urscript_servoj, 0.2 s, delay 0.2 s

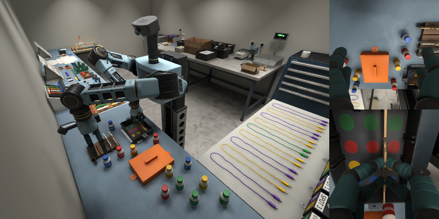R joints 120 -4 -127 131 -86 41 122, 212 -8 78, -4 0 -100, -100 -2 4, 0, tips 19 -4 130, 19 8 130, -19 7 130, -19 -5 130. L joints 127 39 -123 81 -61 87 -57, 534 247 305, 0 0 -100, 0 -100 0, 112, tips 19 66 131, 19 -66 131, -19 -66 131, -19 66 131. Torso joints 715. Base. Camera 563 776 768, -49 -65 -57, -79 62 -3
servoj([2.0887, -0.0751, -2.2095, 2.2921, -1.5036, 0.7207, 2.1239]) # right
rq_move(255) # right
set_thumb([0.019, -0.004, 0.130]) # right
set_index([0.019, 0.008, 0.130]) # right
set_middle([-0.019, 0.007, 0.130]) # right
set_ring([-0.019, -0.005, 0.130]) # right
servoj([2.2144, 0.6785, -2.1514, 1.4085, -1.0697, 1.5223, -0.9983]) # left
rq_move(0) # left
set_thumb([0.019, 0.066, 0.131]) # left
set_index([0.019, -0.066, 0.131]) # left
set_middle([-0.019, -0.066, 0.131]) # left
set_ring([-0.019, 0.066, 0.131]) # left
set_torso([0.715])
set_base([0.000, 0.000, 0.0000])

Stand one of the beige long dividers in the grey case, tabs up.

servoj([2.0836, -0.0822, -2.2179, 2.2884, -1.5170, 0.7148, 2.1340]) # right
set_thumb([0.019, 0.002, 0.126]) # right
set_index([0.019, -0.003, 0.125]) # right
set_middle([-0.019, -0.003, 0.125]) # right
set_ring([-0.019, 0.003, 0.125]) # right
set_base([0.000, 0.000, 0.0001])
